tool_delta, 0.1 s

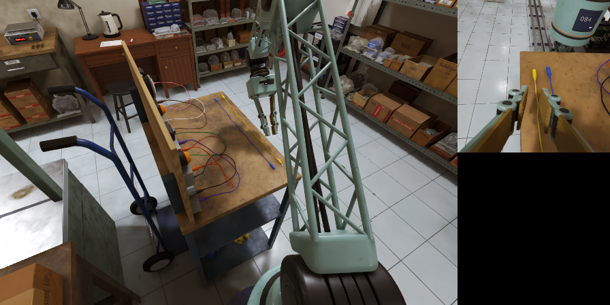R 192 643 751, 20 71 -68, -96 0 -29, 24. Camera 1585, 0 73 69, 100 0 0

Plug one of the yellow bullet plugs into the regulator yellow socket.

R504500511503504498500
